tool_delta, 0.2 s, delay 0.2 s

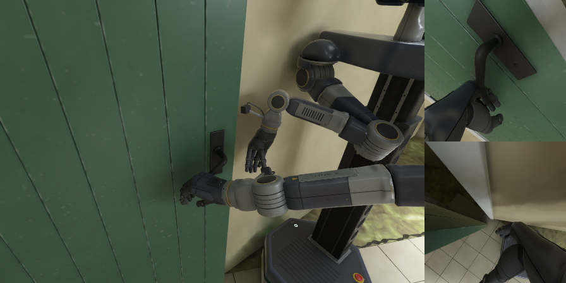R 158 491 624, -7 71 -71, -27 67 69, 96, tips 15 -12 123, 21 106 124, 4 106 125, -13 107 122, -28 104 102. L -36 471 454, -41 89 21, 73 46 -51, 12, tips 15 -34 124, 21 -62 125, 4 -60 125, -12 -61 122, -28 -63 109. Camera 1380, 1 53 85, 100 -2 0

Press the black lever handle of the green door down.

R500501499500500500500 L445568477503503513498t500500500i500504499m500500500r500500500l500500500
